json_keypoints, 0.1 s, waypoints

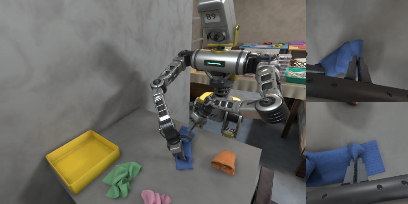R 465 29 19, -20 28 -94, 82 58 0, 4. L 300 -31 65, 35 -39 -85, -90 12 -42, 7. Base. Camera 943 330 637, -63 -63 -45, -68 73 -8
{"right": {"points": [489.2, -4.3, 131.4, 455.4, 22.2, 18.7, 475.3, 36.2, 18.6]}, "left": {"points": [258.4, 15.7, 167.5, 288.4, -29.7, 59.8, 312.2, -32.9, 71.0]}, "base": [0.0, 0.0, 0.000]}

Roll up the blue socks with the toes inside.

{"right": {"points": [490.3, -4.9, 132.2, 440.4, 10.8, 19.5, 493.1, 47.8, 19.8]}, "left": {"points": [259.0, 16.3, 167.5, 289.4, -29.2, 60.0, 312.1, -32.3, 70.7]}}
